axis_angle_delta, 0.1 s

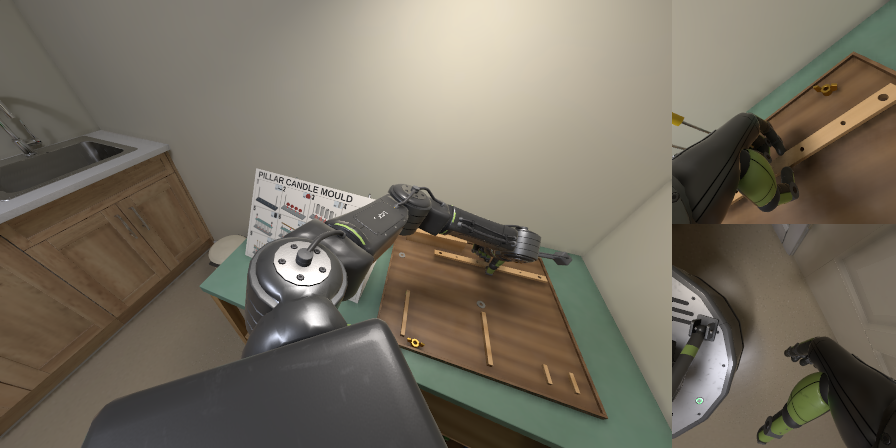R 123 -333 437, -71 23 -67, 61 -28 -74, 96, tips 15 -12 123, 21 106 124, 4 106 125, -13 107 122, -28 104 102. L 629 365 851, 1 0 -100, -60 -80 -1, 9, tips 17 -27 107, 19 -58 108, 6 -45 63, -10 -43 56, -22 -42 51. Base. Head 73 42. Camera 47 80 1426, 22 71 -67, 96 -29 0

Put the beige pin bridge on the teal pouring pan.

right position: 0.0 0.0 0.0; thumb: 0.0 0.0 0.0; index: 0.0 0.0 0.0; ring: 0.0 0.0 0.0
left position: -1.3 0.6 1.9; gripper: 0.0; thumb: 0.0 -0.3 -0.2; index: 0.1 0.6 -0.3; middle: 0.0 0.0 0.0; ring: 0.0 0.0 0.1; little: 0.0 0.0 0.0
base: 0.0 0.0 0.0
